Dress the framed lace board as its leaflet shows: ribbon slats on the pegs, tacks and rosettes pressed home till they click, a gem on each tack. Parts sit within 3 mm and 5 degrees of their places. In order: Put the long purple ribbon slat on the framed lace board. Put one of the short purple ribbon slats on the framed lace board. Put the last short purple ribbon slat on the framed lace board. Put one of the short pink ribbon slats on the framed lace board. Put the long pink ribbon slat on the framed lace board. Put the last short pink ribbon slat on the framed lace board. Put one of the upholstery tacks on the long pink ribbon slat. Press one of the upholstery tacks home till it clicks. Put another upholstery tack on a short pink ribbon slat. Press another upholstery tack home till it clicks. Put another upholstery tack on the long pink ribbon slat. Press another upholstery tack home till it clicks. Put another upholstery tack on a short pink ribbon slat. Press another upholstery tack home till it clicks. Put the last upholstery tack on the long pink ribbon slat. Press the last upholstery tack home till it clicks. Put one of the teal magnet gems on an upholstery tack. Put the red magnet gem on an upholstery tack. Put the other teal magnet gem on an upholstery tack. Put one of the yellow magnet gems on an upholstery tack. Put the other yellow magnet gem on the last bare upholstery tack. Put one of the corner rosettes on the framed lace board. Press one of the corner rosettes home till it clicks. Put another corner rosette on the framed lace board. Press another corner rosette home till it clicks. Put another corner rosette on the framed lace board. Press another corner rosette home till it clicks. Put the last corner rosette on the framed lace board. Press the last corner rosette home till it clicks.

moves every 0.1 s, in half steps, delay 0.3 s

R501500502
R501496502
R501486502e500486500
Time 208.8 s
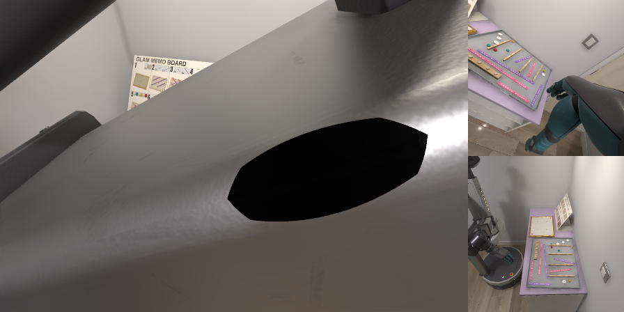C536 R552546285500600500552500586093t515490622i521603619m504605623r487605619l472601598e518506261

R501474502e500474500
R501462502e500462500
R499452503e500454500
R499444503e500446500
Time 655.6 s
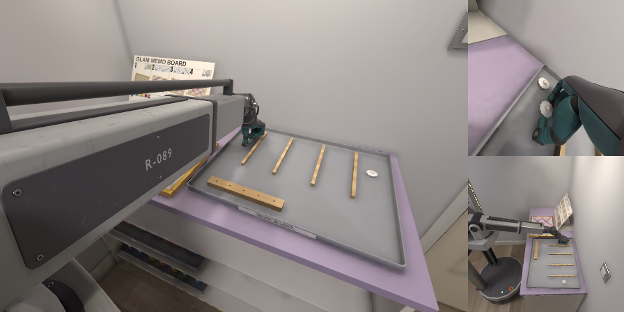C536 R514616432500600500545500589018t517522604i517574605m506536587r492531578l481532570e498559383

Ri501495500
Rt500501500
Rt500502500i500495500
hold
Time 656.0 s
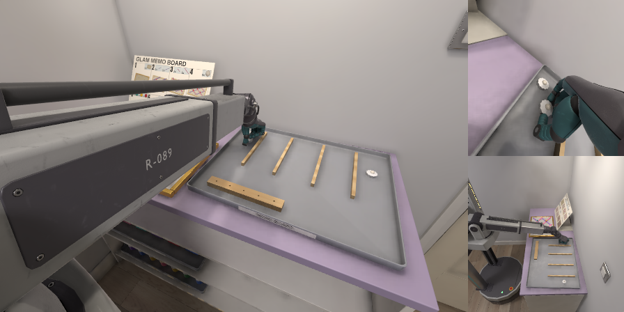C536 R515616432500600500545500589012t518527604i517573605m506536587r492531578l481532570e498559383

Rt500498500i500499500
Rt500500499i500497499m500500498r500500498l501500499
Rt500502498i501496498m500498496r500499496l502499496
Ri501495499m500498496
Rm500498496r500499496l502499496
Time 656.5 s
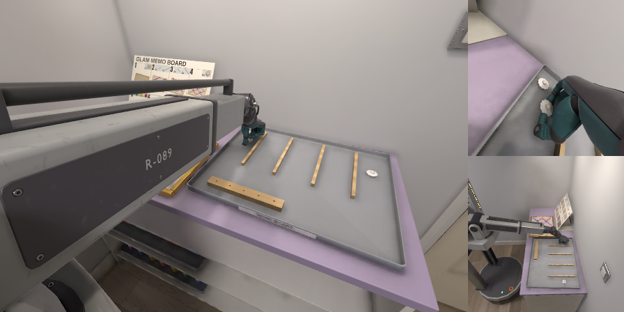C536 R514616432500600500545500589011t517527604i517571605m506536587r492531578l481532570e498559383

Rm501498496r500499496l501499496
Rm501499496r500499496l501499496
Rm500499496r500499496l501499496
R500500500t500503500m500499496r500499496l501500497
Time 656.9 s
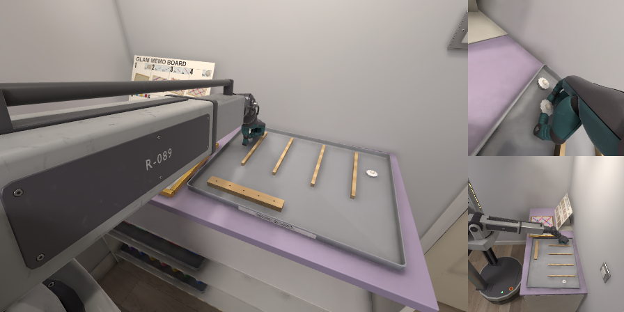C536 R514616432500600500545500589009t517528603i518570604m506534582r492530574l483531565e498559383

R500496500m500499496r500499496
R500488500i500496499m500500496r500500496l500501499
R502482499t501504499l500501499
R502480499m500500498r500500497
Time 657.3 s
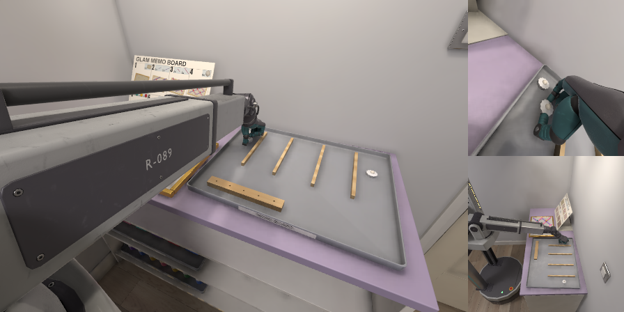C536 R514616432500600500545500589008t517528604i518570605m507532577r492529570l484530561e498559383

R502478499r500500497
R500464500
R499444498500498500500
R477444495500490500500
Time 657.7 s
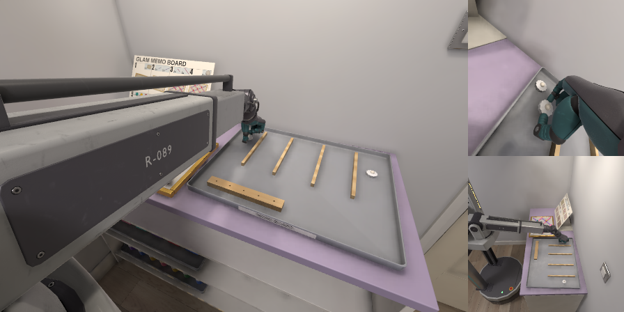C536 R514612432500600500545500589008t518528604i517569605m507532574r492529567l483531559e498556383

R444462492500478500500
R416484490500468500500
R406496487500464500500
R404500488500464500500
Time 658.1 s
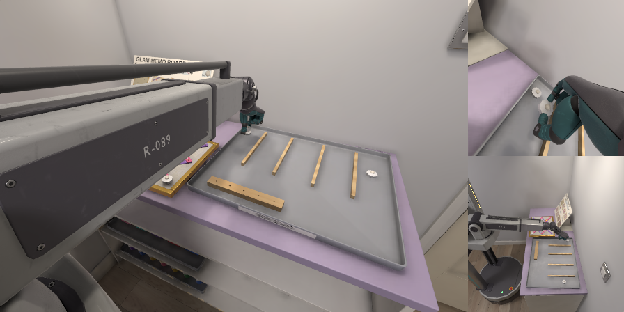C536 R511602431500600500541500591008t518528604i517569605m507532573r492529566l483531559e497548382

R403500490501462502500
R404500494501462502500
R407502495499462503500
R408502497499462503500
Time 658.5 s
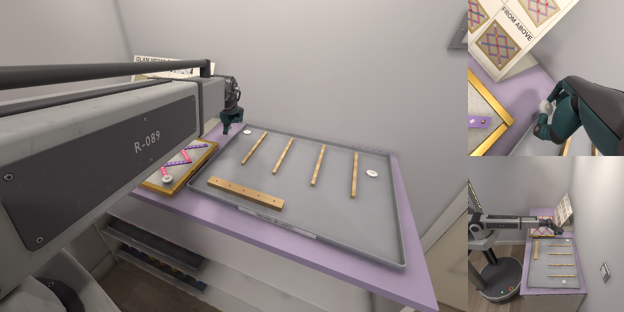C536 R491601429501600500517500599008t518528604i517569605m507532573r492529566l483531559e486546377

R409500501501462502500
R410500505501462502500
R412500508499462503500
R415502511499462503500
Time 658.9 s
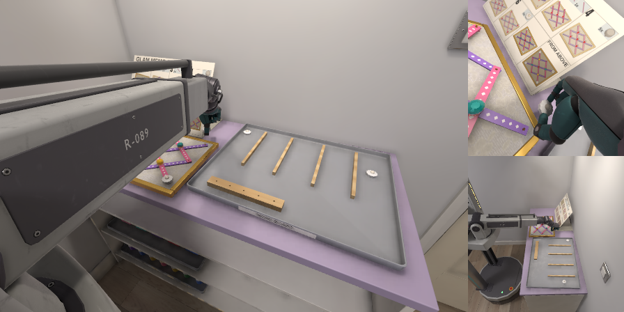C536 R471601428501600500490500599008t518528604i517569605m507532573r492529566l483531559e475546376

R416500515501462502500
R418500521501462502500
R420500525499464503500
R420500526499464503500
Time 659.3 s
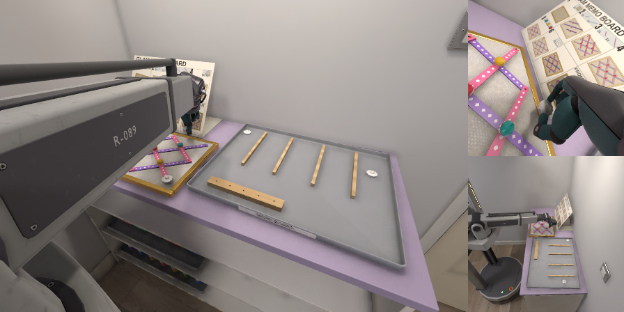C536 R453601429501600500463500593008t518528604i517569605m507532573r492529566l483531559e466546380

R422500530501462502500
R423500534501462502500
R426500537501462502500
R427498539501462502500
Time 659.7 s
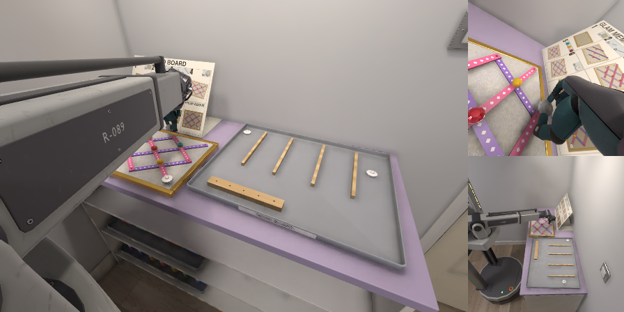C536 R436601434501600500440501580008t518528604i517569605m507532573r492529566l483531559e457546388

R427498539501462502500
R431500539501466502500
R437500537501468502500
R451506530499474503500
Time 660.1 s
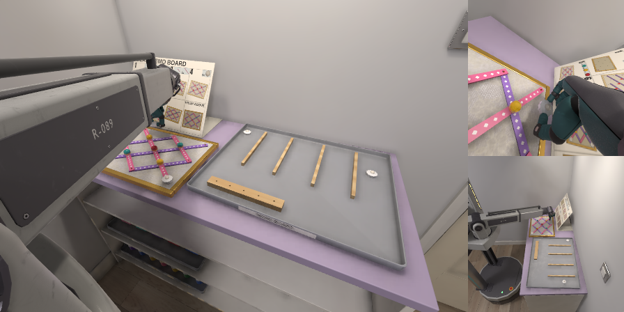C536 R420601441501600500421500561008t518528604i517569605m507532573r492529566l483531559e447546401

R469518520499484503500
R486522509500492500500
R497512503
hold
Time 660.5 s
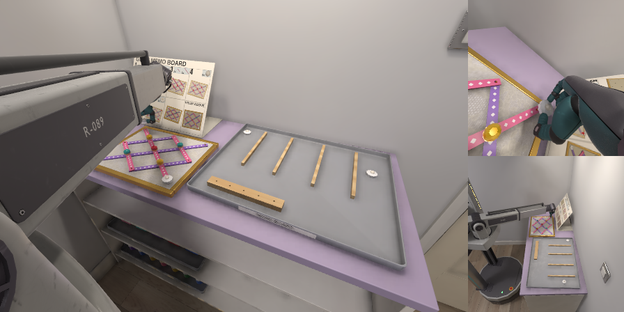C536 R408602448500600500410500543008t518528604i517569605m507532573r492529566l483531559e438547414

hold
hold
hold
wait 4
R502506499
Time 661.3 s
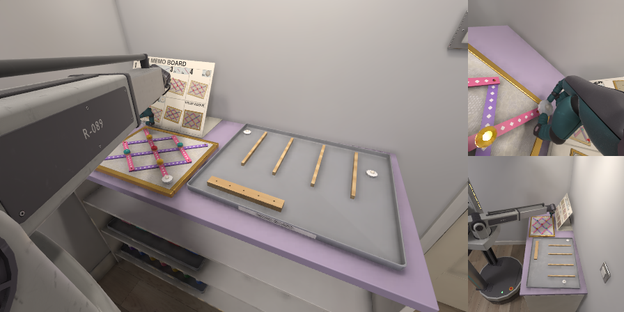C536 R406605449500600500409500541008t518528604i517569605m507532573r492529566l483531559e436549417

R503514497
R503518497
R503516497
R503512497
R502508499
R502508499
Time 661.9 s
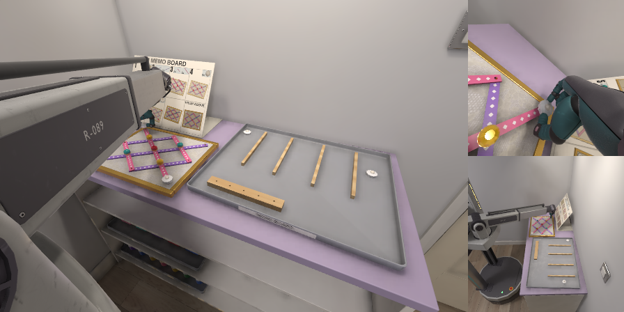C536 R406607449500600500409500541008t518528604i517569605m507532573r492529566l483531559e437552416

R502508499
R502506499
hold
hold
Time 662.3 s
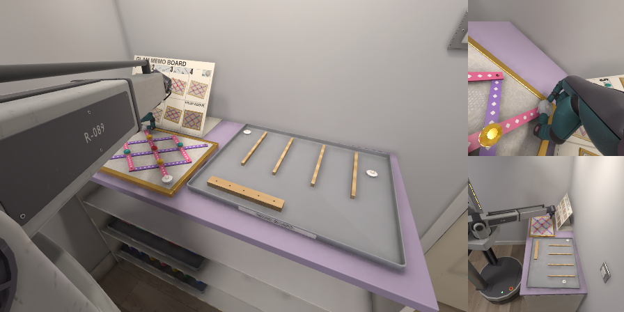C536 R407610448500600500409500541008t518528604i517569605m507532573r492529566l483531559e437554416

Ri500498500
R503502501t500501500i500499500r500500499
Rt500499500i500501500r500500501l500500501
Rr499500500l499500500
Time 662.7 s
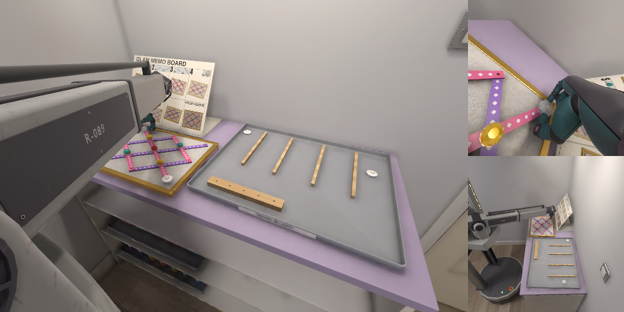C536 R407610448500600500409500541008t518528604i517569605m507532573r492529566l483531559e437554416

R502500499t500498500r500500499l501500500
Ri500501500r500500499l501500500
Rt500497500i500502500l501500500
hold
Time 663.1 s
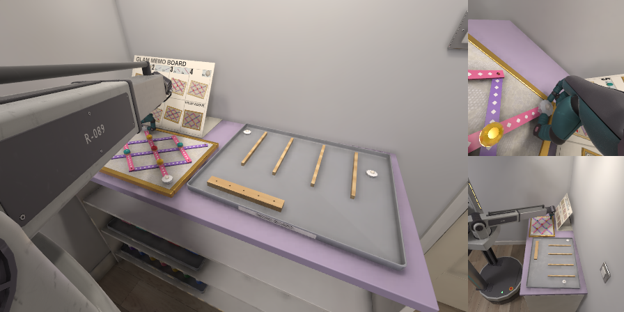C536 R407611448500600500409500541009t518527604i517570605m507532573r492529567l483531559e437555416

Rm500501504r500500503l500500503
Rt499499500m500502508r499501507l500500505
Rt499499500m500503509l500499507
Rm499503508r499502506l500501507
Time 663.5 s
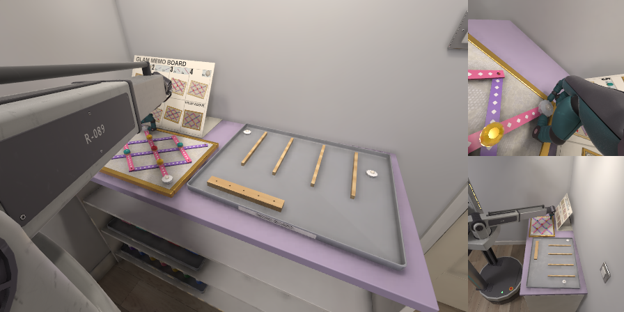C536 R407611448500600500409500541013t518524604i517572605m507532573r492529567l483531558e437555416

Rm499502506r500501503
Rr500501503l500502505
Rr500501502l500501502
Rl500501502
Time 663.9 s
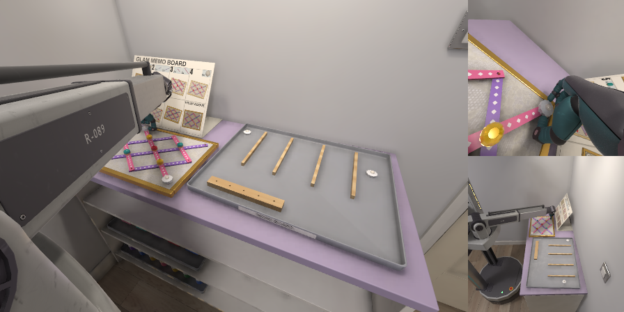C536 R407611448500600500409500541016t517523604i517573605m506535583r491530575l483531566e437555416

R502494499l500500502
R502488499m500501501l500500502
R502484499
R503484501
hold
